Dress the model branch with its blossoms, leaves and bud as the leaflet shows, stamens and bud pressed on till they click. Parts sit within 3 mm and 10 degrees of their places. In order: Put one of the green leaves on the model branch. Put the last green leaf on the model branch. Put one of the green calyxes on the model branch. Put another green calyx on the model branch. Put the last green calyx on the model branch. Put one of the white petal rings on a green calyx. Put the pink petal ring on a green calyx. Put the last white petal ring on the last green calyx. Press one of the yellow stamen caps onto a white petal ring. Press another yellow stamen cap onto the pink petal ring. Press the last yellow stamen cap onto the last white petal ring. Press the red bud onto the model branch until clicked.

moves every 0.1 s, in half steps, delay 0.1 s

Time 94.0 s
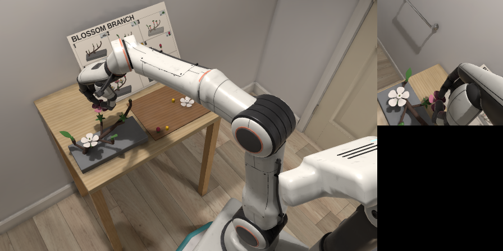C552 R442705427501600500414501552000t524550655i526579657m510563592r485560582l469559574e548626347

R497500490
R497500490
R497502490
R497504492
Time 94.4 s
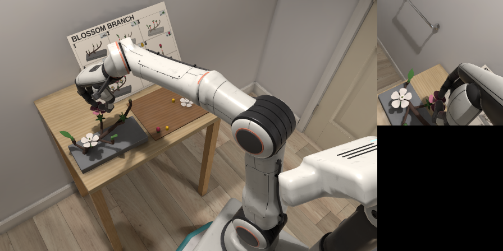C552 R441705425501600500414501552000t524550655i526579657m510563592r485560582l469559574e549626347

R498506495
R501506496
R503506499
hold
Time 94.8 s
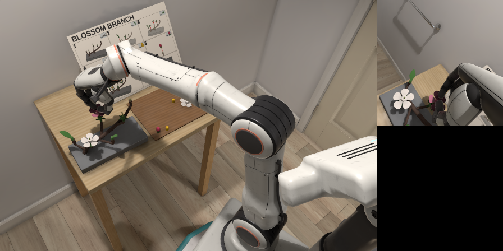C552 R440707424501600500414501552000t524550655i526579657m510563592r485560582l469559574e548626347

R502502501
R500502500
R500504500
R503504499
